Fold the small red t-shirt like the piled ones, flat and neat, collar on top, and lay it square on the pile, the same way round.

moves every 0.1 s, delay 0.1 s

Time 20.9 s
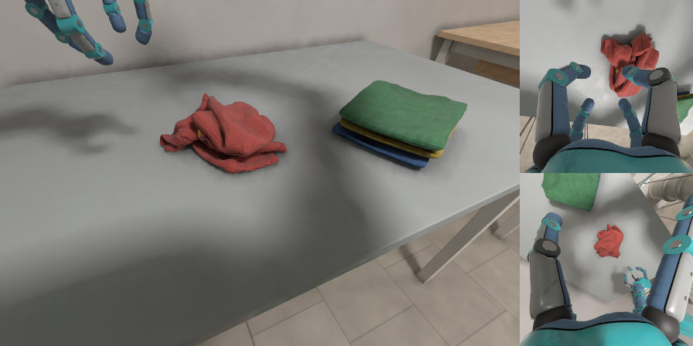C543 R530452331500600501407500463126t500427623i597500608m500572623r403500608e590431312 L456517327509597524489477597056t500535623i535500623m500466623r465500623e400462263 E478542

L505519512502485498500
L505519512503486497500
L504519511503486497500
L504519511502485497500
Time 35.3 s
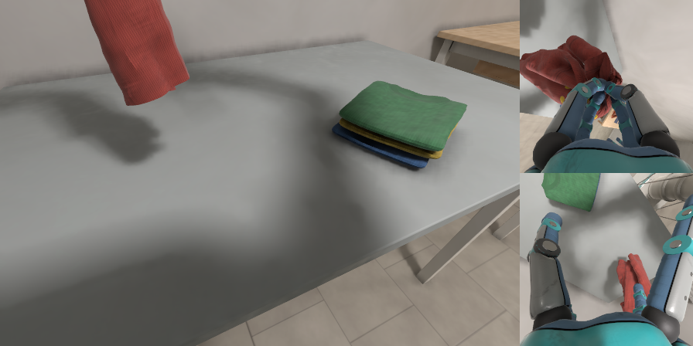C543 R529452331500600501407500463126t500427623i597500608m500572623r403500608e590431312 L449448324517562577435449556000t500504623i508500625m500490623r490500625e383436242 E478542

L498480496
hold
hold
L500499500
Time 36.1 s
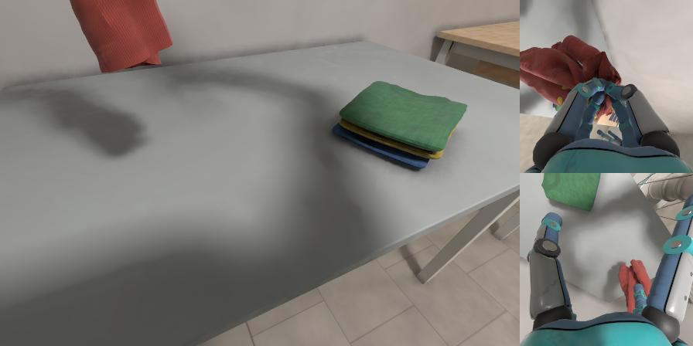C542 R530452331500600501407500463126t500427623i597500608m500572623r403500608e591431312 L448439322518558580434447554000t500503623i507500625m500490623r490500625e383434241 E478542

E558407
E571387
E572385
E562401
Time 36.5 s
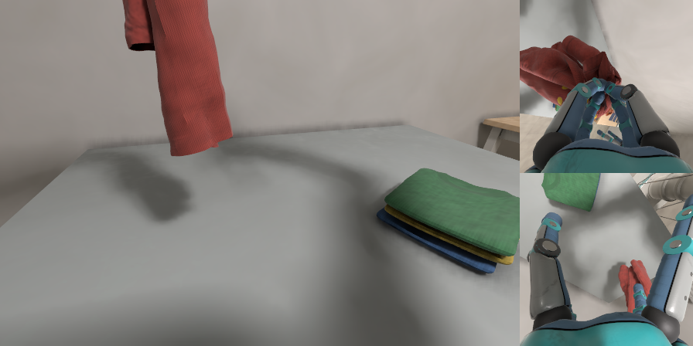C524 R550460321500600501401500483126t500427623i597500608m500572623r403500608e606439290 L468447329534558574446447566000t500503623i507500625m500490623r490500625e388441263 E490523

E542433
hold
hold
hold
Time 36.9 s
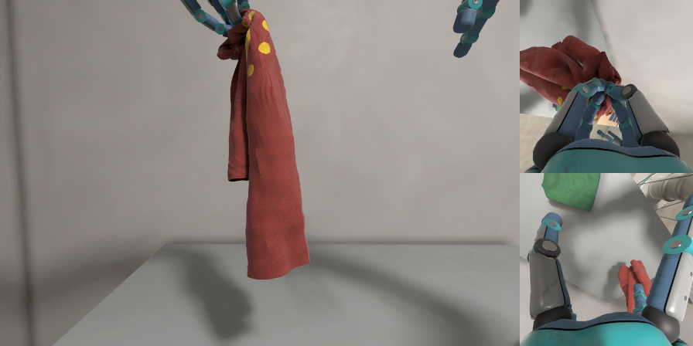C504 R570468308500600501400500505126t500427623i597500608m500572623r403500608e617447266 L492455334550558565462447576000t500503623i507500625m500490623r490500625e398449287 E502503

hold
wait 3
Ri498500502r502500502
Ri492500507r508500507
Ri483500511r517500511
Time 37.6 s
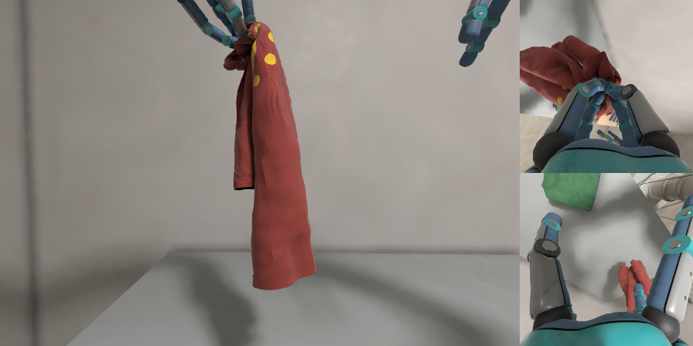C503 R570468308500600501400500506126t500427623i596500609m500572623r404500609e617447265 L493455335550558564463447576000t500503623i507500625m500490623r490500625e399450288 E503502

Ri480500512r520500512
Ri484500509r516500509
hold
hold
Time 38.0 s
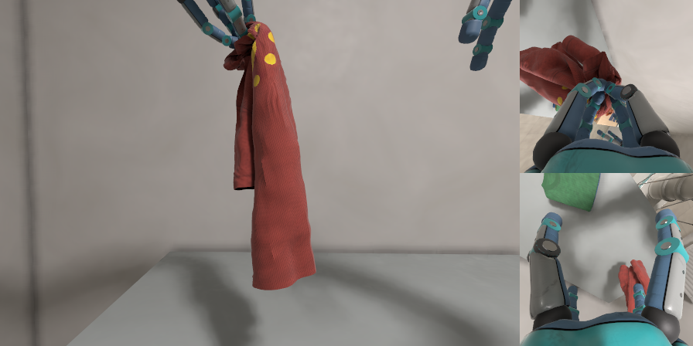C503 R570468308500600501400500506126t500427623i577500621m500572623r423500621e617447265 L493455335550558564463447576000t500503623i507500625m500490623r490500625e399450288 E503502

hold
R498504499502498504500t500502500i497500500m500499500r503500500e506502494 L500498498500504500500
R496510500505497508500t500510500i489500500m500490500r511500500e513503488 L499498498500508501500
R496512501507496510500t500512500i488500500m500488500r512500500e516507487 L499498498500510502500
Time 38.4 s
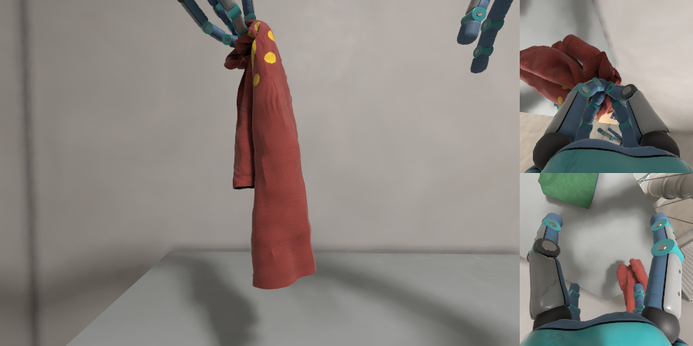C503 R570469308496600503400496504126t500429623i571500624m500571623r429500624e618447264 L493455334553558562466447578000t500503623i507500625m500490623r490500625e399450288 E503502

R495511501507496511500t500510499i490500499m500489499r510500499e515509489 L500498498500510502500
R495512501506496510500t500507499i490500499m500490499r510500499 L500499498500510501500
R495512501506496510500t500506500i491500500m500496500r509500500 L499499498500510501500
R495512501506496510500t500505500i495500500m500495500r505500500 L499499498500510502500
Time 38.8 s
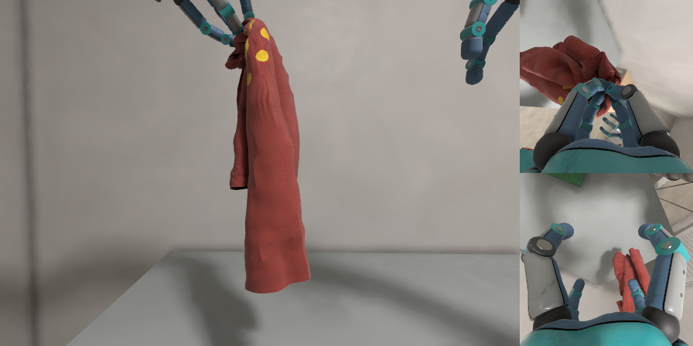C503 R567475309481598512402482497101t500442623i556500623m500556623r444500623e624451259 L493455334560559554479447582000t500503623i507500625m500490623r491500625e397452288 E503502

R496512501506496510500t500504500i499500500m500499500r501500500 L500498498501510502500
R496512501506496510500t500502501i487500500m500486500r513500500 L500499498500510501500
R495512501507496510500t500499500i498500500m500497500r502500500 L499499498500509501500
R494512501507496510500t500504500i492500500m500492500r508500500 L499498497500509502500
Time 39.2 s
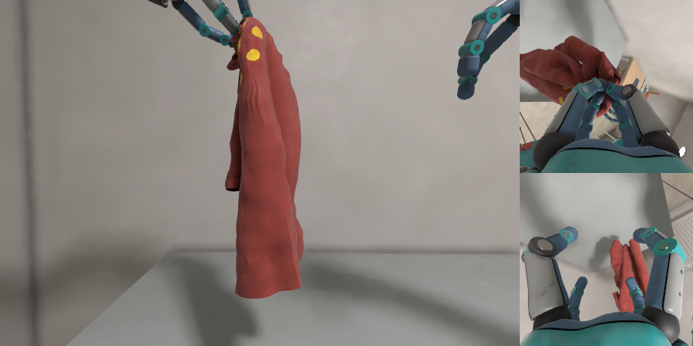C503 R565481310466592519406468489089t500447623i548500623m500549623r452500623e630456254 L493455333566561544493447584000t500503623i508500625m500490623r491500625e396455289 E503502

R495512501506497510500t500502500i505500500m500504500r495500500 L498498499500509502500
R495512501506497511500 L500499498500510502500
R496512501506496511500m500504500 L500498498500510501500
R496512501507496510500 L500498498500510501500
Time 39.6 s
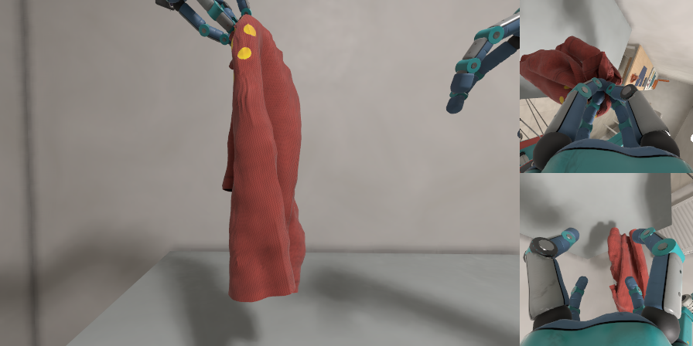C503 R562487311452584525413455480089t500448623i551500624m500551623r449500624e635461248 L493455332570563535507446584000t500503623i508500625m500490623r491500625e397457290 E503502

R495512501507496510500 L500499498500510502500
R495512501506496510500 L500499498500510502500
R496513501506496510500 L500499498500510502500
R496513502506497510500 L499499498500509502500
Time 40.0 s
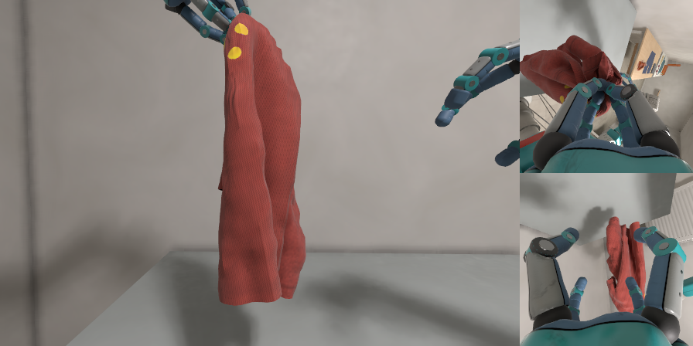C503 R560492312438573529422446470090t500448623i552500624m500551623r448500624e638466244 L493455332573565524521446582000t500503623i508500625m500490623r491500625e398459291 E503502

R495513502507497510500 L500498498500509502500
R495512501507496510500 L500498498500510502500
R495512501506496510500 L500498498500510501500
R495513502506497509500 L500499498500510501500
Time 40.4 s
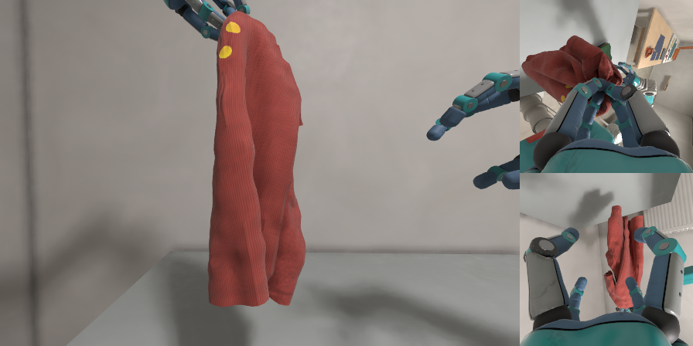C503 R557497313428561532431439461090t500448623i552500624m500551623r448500624e641471241 L492455331573567515532447579000t500503623i508500625m500490623r491500625e401460293 E503502

R494513502507496509500 L500499498500510502500
R495513501507496510500 L500498497500510502500
R495513501506496510500 L500498497500509502500
R495513501506496510500 L500499498500509502500
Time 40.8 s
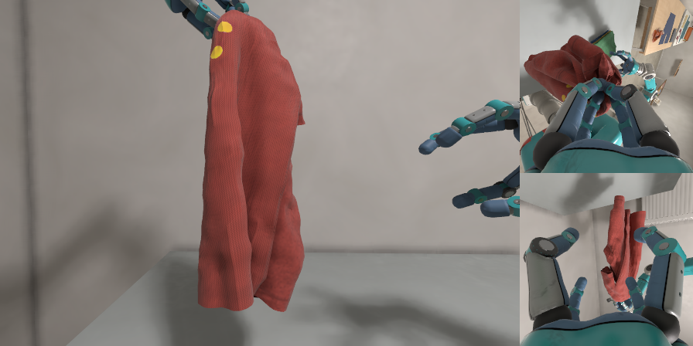C503 R555504314417545532444434450090t500448623i552500624m500551623r448500624e642478240 L492455330573568502546448572000t500503623i508500625m500490623r491500625e405460295 E503502

R494513502506496510500 L500499498500510502500
R495513502506497510500 L500498498500510502500
R495512501506497509500 L500498498500509501500
R497507500504498506500 L500498499500505501500
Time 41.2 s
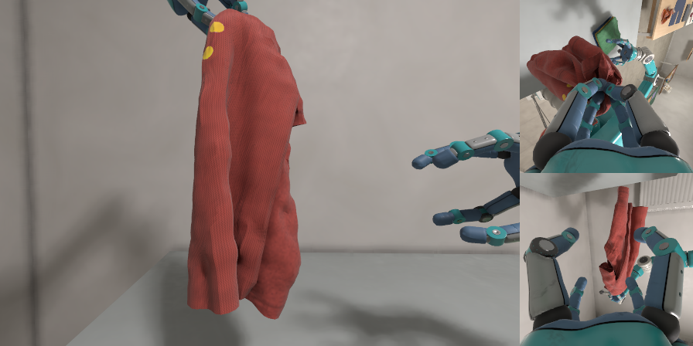C503 R552509316410530531458431441090t500448623i552500624m500551623r448500624e642491241 L492455329570570491558450564000t500502623i508500625m500489623r491500625e409460296 E503502

L500499499
hold
hold
hold
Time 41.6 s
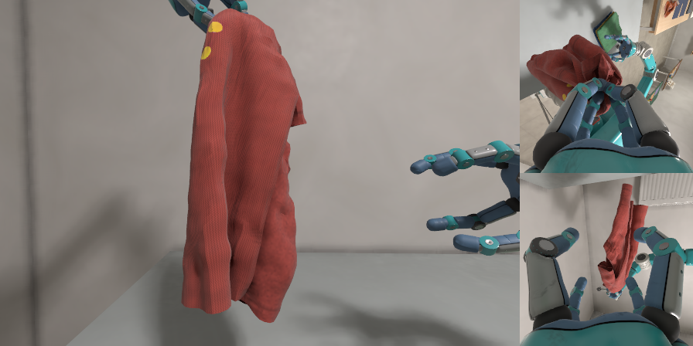C503 R552511316408526530461431439090t500448623i552500624m500551623r448500624e641496241 L493455329570571490560450563000t500502623i508500625m500489623r491500625e411460296 E503502

hold
R499498499
L499499499
hold
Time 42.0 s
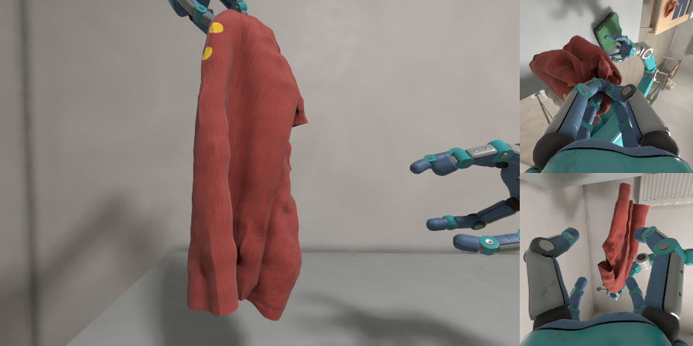C503 R551510316408526530461431439090t500448623i552500624m500551623r448500624e641496241 L492455329570571490560450563000t500502623i507500625m500489623r491500625e411460296 E503502

L500499499
Lm500539465
hold
hold
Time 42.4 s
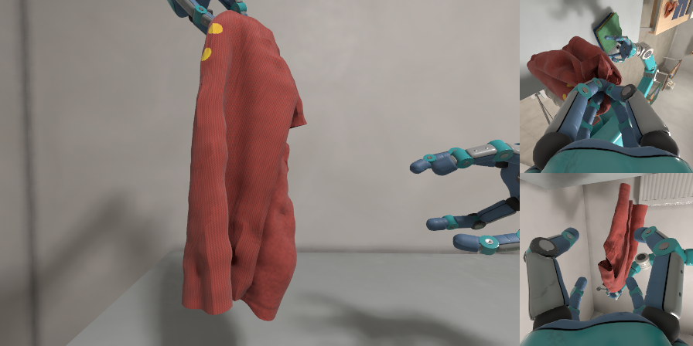C503 R551510316408526530461431439090t500448623i552500624m500551623r448500624e641496241 L492455330570571490560450563000t500502623i507500625m500489623r491500625e411460296 E503502

hold
hold
hold
hold
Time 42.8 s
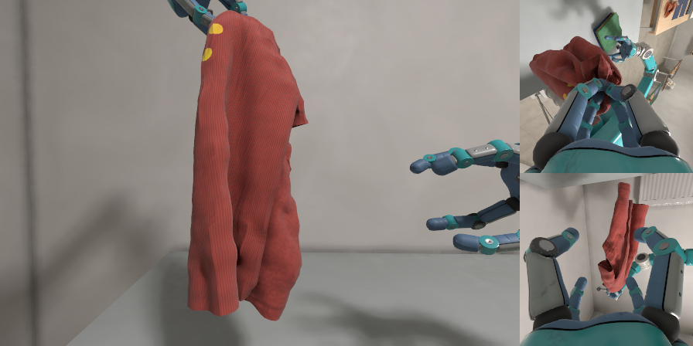C503 R551510316408526530461431439090t500448623i552500624m500551623r448500624e641496241 L492455330570571490560450563000t500502623i507500625m500489624r491500625e411460296 E503502

hold
hold
hold
hold
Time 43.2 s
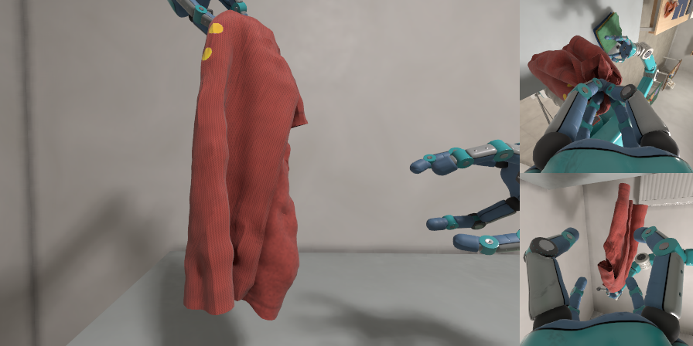C503 R551510316408526530461431439090t500448623i552500624m500551623r448500624e641496241 L492455329570571490560450563000t500502623i507500625m500489624r492500625e411460296 E503502

hold
hold
hold
hold
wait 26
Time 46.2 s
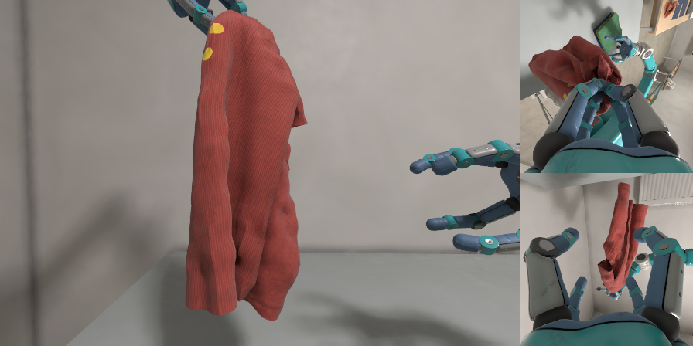C503 R551510316408526530461431439090t500448623i552500624m500551623r448500624e641496241 L492455330570571490560450563000t500502623i507500625m500489624r491500625e411460296 E503502

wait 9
R494492506500496501500t500506500i494500500m500495500r507500500
R488485513500491502500i490500500r510500500
R485482517500489503500r505500500
R485483516500489503500i496500500m500495500r504500500
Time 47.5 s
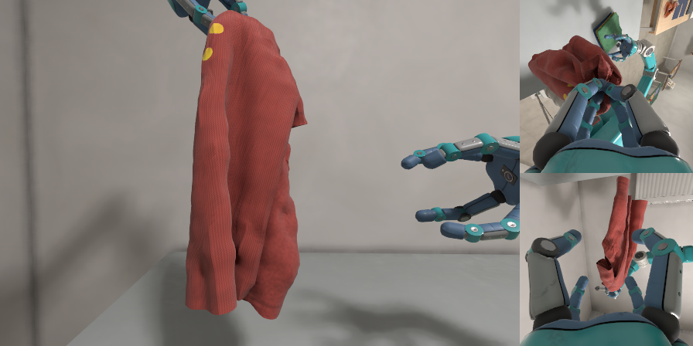C503 R549507318406524524466431437082t500452624i547500624m500548623r453500624e639497246 L492455329570571490560450563000t500502623i507500625m500489624r491500625e411460296 E503502

R486483515501489503500t500501500i498500500m500495500r503500500
R486482515501489503500t500503500 Lt500474478
R485482515500490503500t500504500
R485482515500490503500t500506499i491500499m500492499r509500499
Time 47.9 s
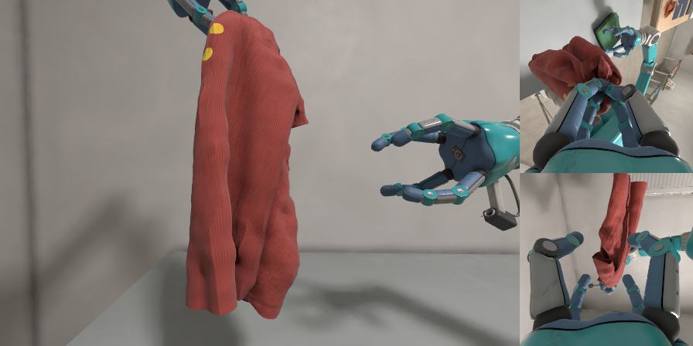C503 R543500325402520508480430432075t500455623i543500624m500543623r457500624e631500260 L492455330570571490560450563000t500502622i507500625m500489624r491500625e411460296 E503502

R485482515500489503500t500502500i499500500m500499500r501500500
R485482515500489503500i501500500r499500500
R485483515500490503500t500499500
R485483515500490503500
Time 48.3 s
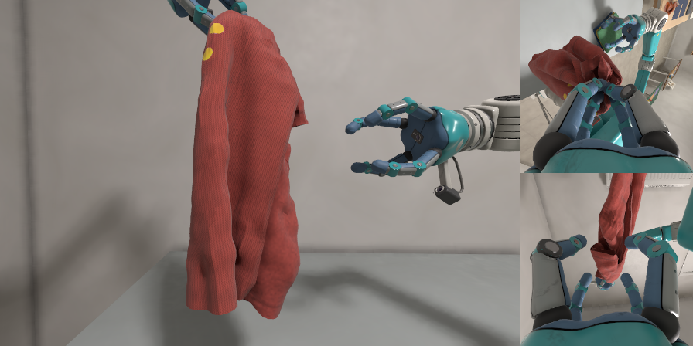C503 R537493332401515492495429430068t500459623i540500623m500540623r460500623e619499273 L492455329570571490560450563000t500502622i507500625m500489624r491500625e411460296 E503502

R485482515501490503500
R485482515501490502500
R485482515500490502500
R486483514500490502500
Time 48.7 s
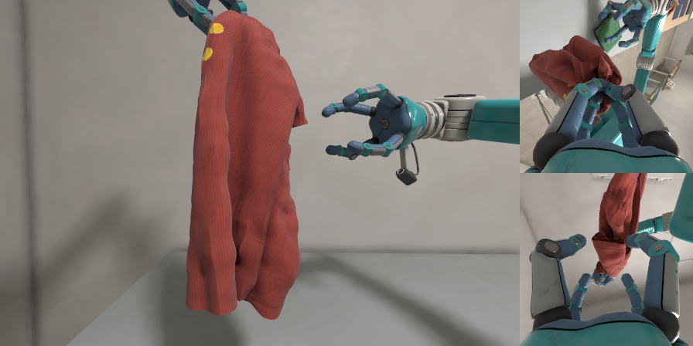C503 R531486339403511477509429430070t500458623i541500623m500541623r459500623e604495284 L492455329570571490560450563000t500502623i507500625m500489624r491500625e411460296 E503502

R492489508500494502500
hold
R502499499
hold
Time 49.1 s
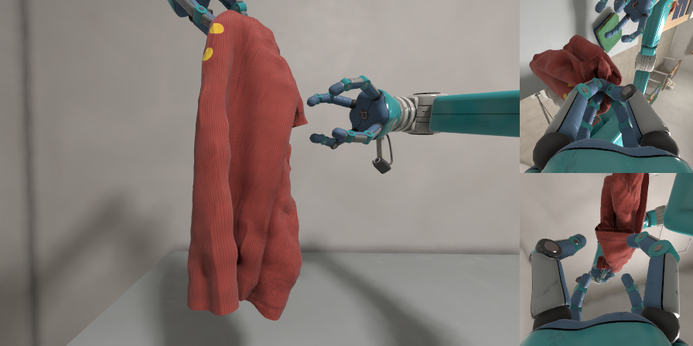C503 R527482343406508468517429432070t500458623i541500623m500541623r459500623e591489290 L492455329570571490560450563000t500502623i507500625m500489624r491500625e411460296 E503502

hold
hold
hold
hold
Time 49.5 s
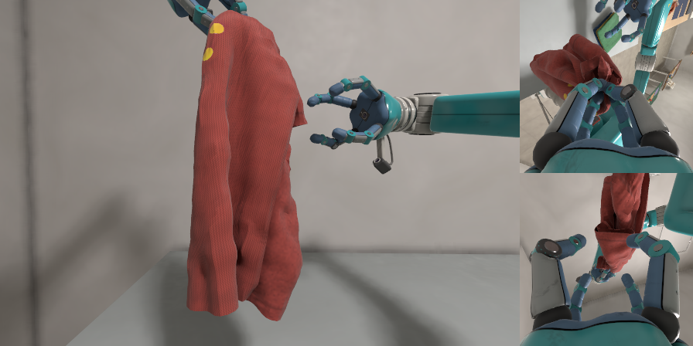C503 R527482343406508468517429432070t500458623i541500623m500541623r459500623e591489290 L492455330570571490560450563000t500502623i507500625m500489624r491500625e411460296 E503502

hold
hold
hold
hold
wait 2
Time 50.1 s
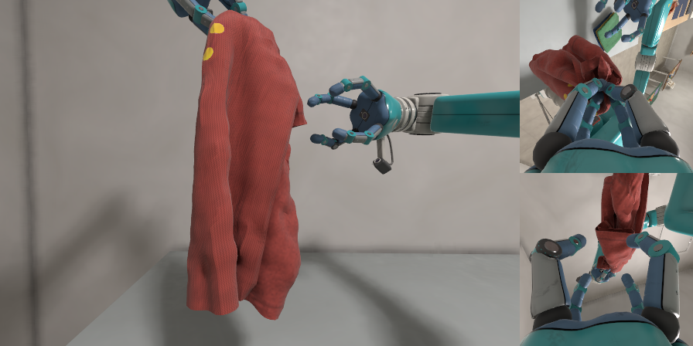C503 R527482343406508468517429432070t500458623i541500623m500541623r459500623e591489290 L492455329570571490560450563000t500502622i507500625m500489624r492500625e411460296 E503502

hold
hold
hold
hold
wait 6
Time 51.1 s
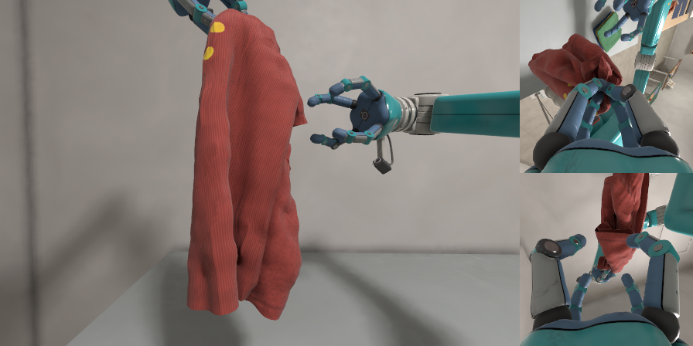C503 R527482343406508468517429432070t500458623i541500623m500541623r459500623e591489290 L492455329570571490560450563000t500502622i507500625m500489624r492500625e410460296 E503502

hold
hold
hold
hold
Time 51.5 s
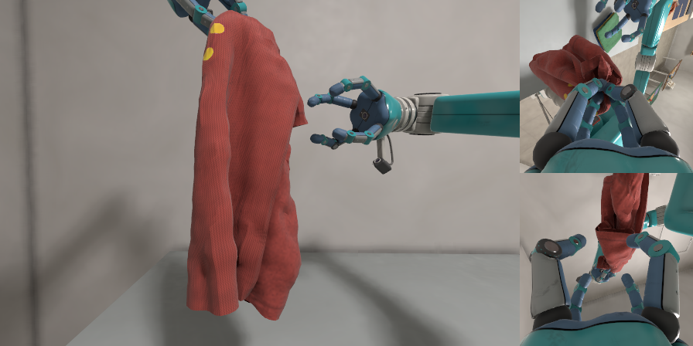C503 R527482343406508468517429432070t500458623i541500623m500541623r459500623e591489290 L492455330570571490560450563000t500502622i507500625m500489624r491500625e411460296 E503502

hold
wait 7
Rt500501500i499500500m500499500r501500500 L500499498500501500500
R499499496500499500500t500503499i496500499m500496499r504500499 L499500497501506500500
R499499494501498499500t500513498i482500496m500482496r518500496 L499501497501511501500
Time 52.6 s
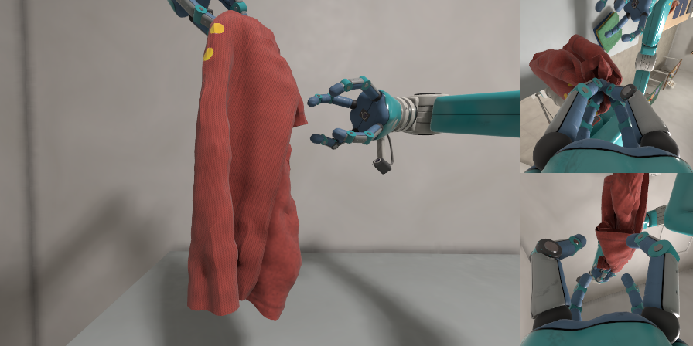C503 R527482343406508468517429432069t500459623i541500623m500541623r459500623e591489290 L492456329569571489561450562000t500502622i507500625m500489624r491500625e411460296 E503502

R500499493501498499500t500502500i497500500m500497500r503500500 L500502497501512502500
R500499493500498500500t500512498i483500496m500483496r517500496 L500502495501513502500
R499499493500497500500t500497501i505500501m500505501r494500501 L499502495502513502500
R499499492i506500501m500506501r494500501 L499503496502513502500
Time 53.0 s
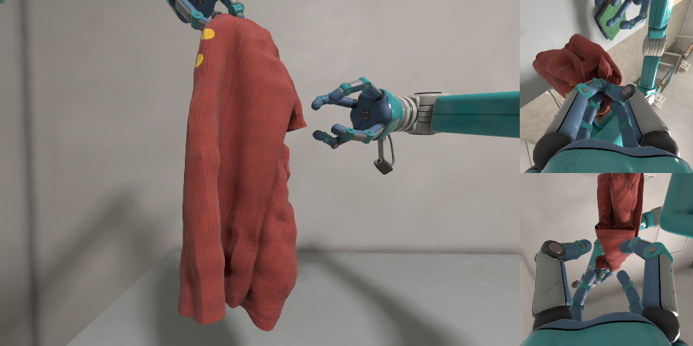C503 R527483340407509465519429432045t500469622i528500621m500528621r472500621e592490290 L492457328565573478572451549000t500502622i507500625m500489624r491500625e415460297 E503502

R499499492501498499500 L499503496501513502500
R500500493500497499500 L501503495501513502500
R499499493500497499500 L501502495502513502500
R498499493500498499500 L499502496502513502500
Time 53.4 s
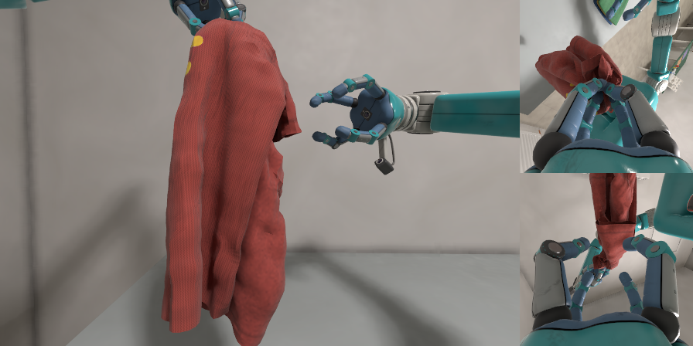C503 R527483338408510461520429432059t500463623i536500623m500536623r464500623e592490289 L492459326557575468581452532000t500502622i507500625m500489624r491500625e421459298 E503502

R499499493501498500500 L499502496501512503500
R500500493501497500500 L500503495501512503500
R500500492 L500502495501513502500e512491497
R499500492500498499500 L499502496501513502500e511489495
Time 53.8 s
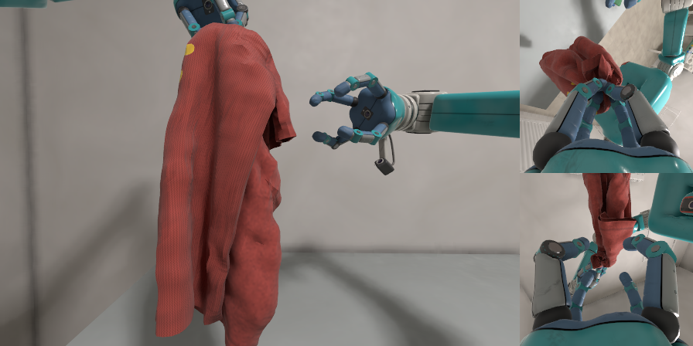C503 R526483335410511458522430432060t500463623i536500623m500536623r464500623e593490289 L491461325548578459588454516000t500502622i507500625m500489624r491500625e427458298 E503502

R500499493500498499500 L500502496502513502500e512488495
R499499493500497499500 L501503495502513502500e512485494
R499499493 L500503495501513502500e512480491
R499499493501498500500 L499502495501513502500e514477489
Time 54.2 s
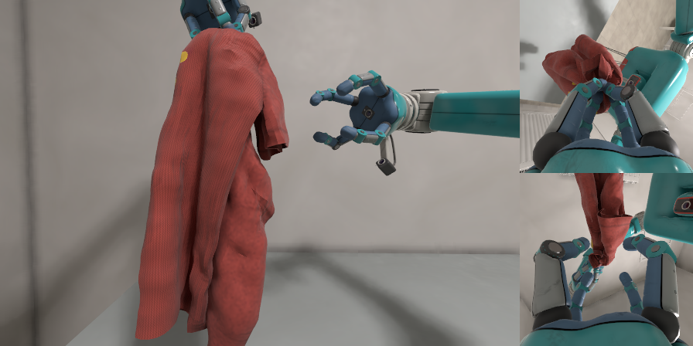C503 R526484332411512455524429433060t500463623i536500623m500536623r464500623e594491289 L491463323537580453590457497000t500502622i507500625m500489624r492500625e432452296 E503502

R500499494501498500500 L499501496501510502500e514480489
R500499495 L499501497501507501500e511486492
R499499497500499499500 L499503497500506501500e512487492
R499499497500499499500 L500502497500506502500e518485489
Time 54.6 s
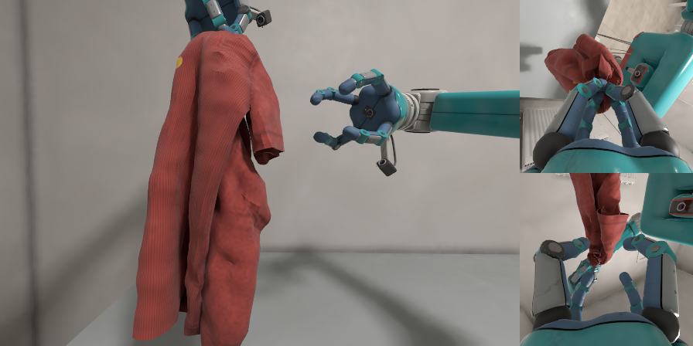C503 R526484330412513454525430433060t500463623i536500623m500536623r464500623e595491288 L491464322529581449590458485000t500502622i507500625m500489624r492500625e437444292 E503502

L499498498501504501500e516485489
R500499497 L499497499
L498499500501500500500
hold
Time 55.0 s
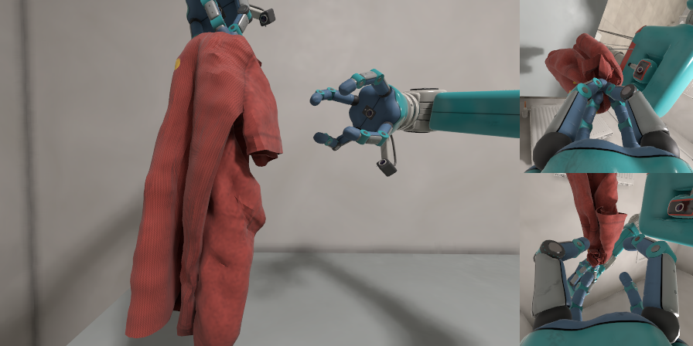C503 R526484330413514453525430434060t500463623i536500623m500536623r464500623e595491288 L491464322526582449589459480000t500502622i507500625m500489624r492500625e443438288 E503502

hold
hold
hold
R500498498 L500498498
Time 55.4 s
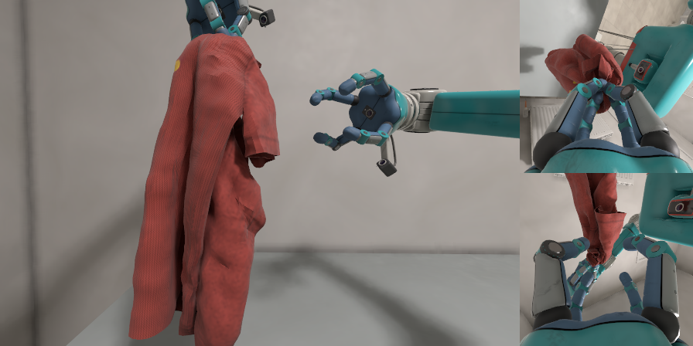C503 R526484330413514453525429434060t500463623i536500623m500536623r464500623e595491288 L491464322526582449589459480000t500502622i507500625m500489624r492500625e442438288 E503502

hold
hold
hold
R500498499
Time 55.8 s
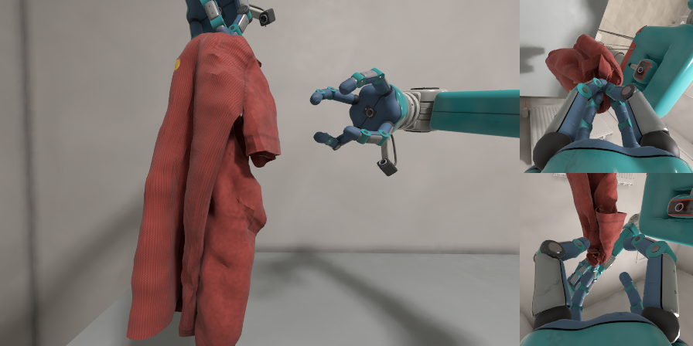C503 R526484329413514453525429434060t500463623i536500623m500536623r464500623e595491288 L491464322526582449589459480000t500502622i507500625m500489624r492500625e442438288 E503502

hold
hold
hold
hold
hold
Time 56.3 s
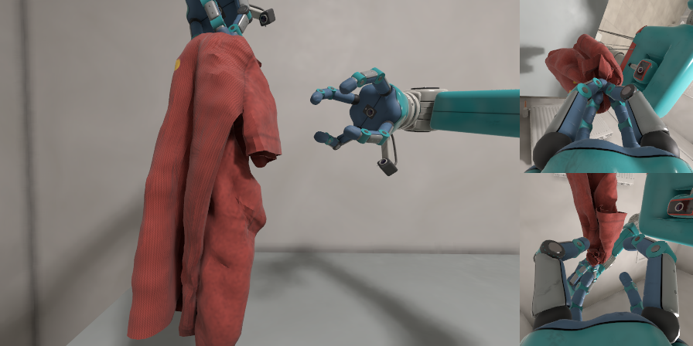C503 R526484329413514453525429434060t500463623i536500623m500536623r464500623e595491288 L491464322526582449589459480000t500502622i507500625m500489624r492500625e442438288 E503502

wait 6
R490496496501498499500t500504500i496500500m500497500r503500500
R481493494502496498500t500507498i490500498m500490498r510500498
R477492492502496497500t500503500i498500500m500498500r502500500
R478494492501496497500t500508499i490500498m500490498r511500498
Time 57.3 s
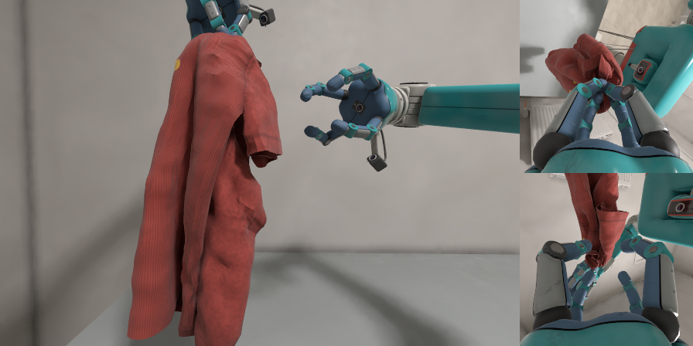C503 R521483328415516450526430433050t500468622i531500622m500531622r469500622e593490289 L491464322526582449589459480000t500502622i507500625m500489624r492500625e442438288 E503502

R480495491501496498500t500515496i479500493m500479493r521500493
R481497491502497498500t500498501i503500501m500502501r497500501
R482498491m500509503
R484500491501499499500i513500504
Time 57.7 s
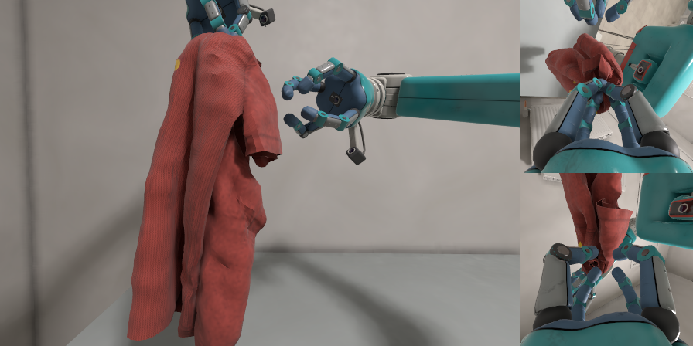C503 R513481325418520446527430433029t500477621i520500619m500520619r480500619e587488291 L491464322526582449589460480000t500502622i507500625m500489624r492500625e442438288 E503502

R486501490 Lr539500462
R486502489
R487503488
R489504489
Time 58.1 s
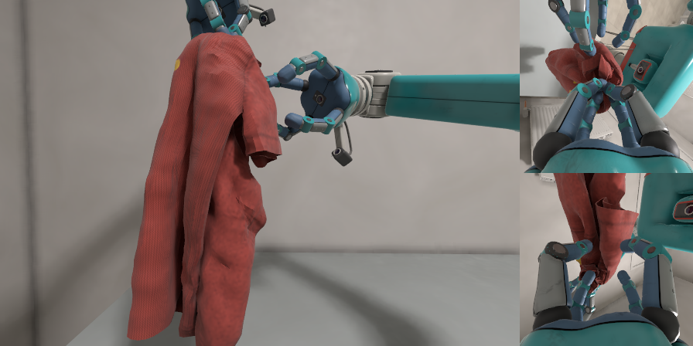C503 R506483321419521446527431433051t500468623i532500623m500532623r468500623e586489291 L491464322526582449589459480000t500502622i507500625m500489624r492500625e442438288 E503502

R493502493
hold
hold
hold
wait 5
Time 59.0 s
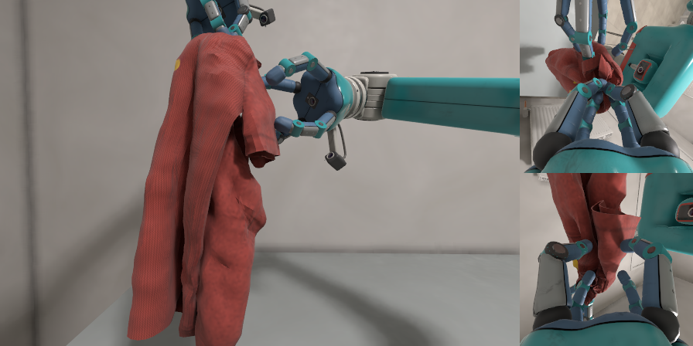C503 R503484319419521446527431433051t500468623i532500623m500532623r467500623e587490291 L491464322526582449589460480000t500502622i507500625m500489624r492500624e442438288 E503502

hold
R498499497t500505500i495500500m500495500r505500500
R496499496
R496500496t500505500i495500500m500495500
R497500496t500503499i495500499m500496499r504500499
Rt500508497i489500496m500489496r511500496
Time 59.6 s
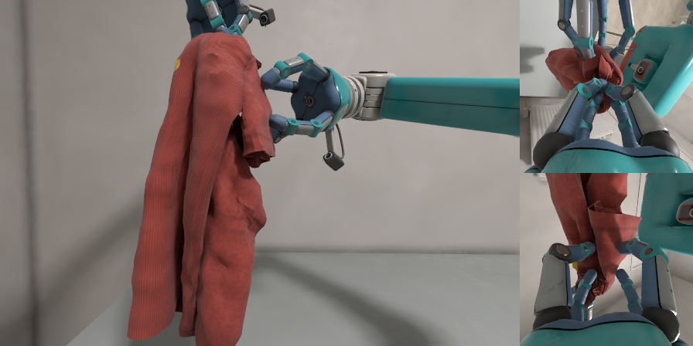C503 R502484318419521446527431433042t500472623i528500623m500528623r472500623e586491291 L491464322526582449589460480000t500502622i507500625m500489624r492500624e442438288 E503502

Rt500501500i499500500m500499500r501500500
Rt500502501i498500501m500499501r501500501
Rt500502501i499500502m500499502r500500502
Ri497500501m500497501r502500501
Rt500504500i495500500m500496500r504500500
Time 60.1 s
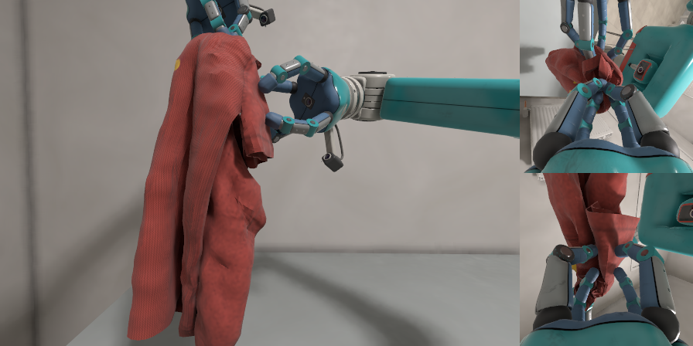C503 R502484318419521446527431433033t500477623i523500623m500523623r476500623e587491291 L491464322526582449589460480000t500502622i507500625m500489624r492500624e442438288 E503502

Rt500504500i495500500m500495500r504500500
Rt500504500i495500500m500495500r504500500
Rt500504500i495500500m500495500r504500500
Rt500504500i494500500m500495500r504500500
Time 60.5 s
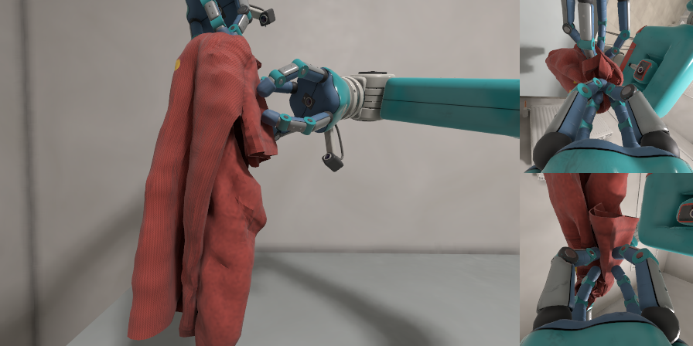C503 R502484318419521446527431433023t500482623i518500623m500518623r480500623e587491291 L491464322526582449589459480000t500502622i507500625m500489624r492500624e442438288 E503502

Rt500504500i494500500m500495500r505500500
Rt500504500i494500500m500495500r505500500
Rt500504500i494500499m500494499r505500500
Rt500504500i494500499m500494499r505500500
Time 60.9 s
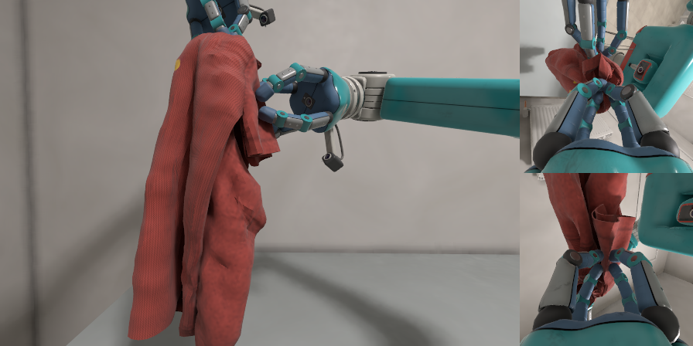C503 R502484318419521446527431433013t500487623i512500624m500513623r485500623e587491291 L491464322526582449589459480000t500502622i507500625m500489624r492500624e442438288 E503502

Rt500505500i494500499m500495500r505500500
Rt500505500i493500499m500495500r506500500
Rt500506499i491500500m500494499r507500499
Rt500502499i491500501m500491501r508500499
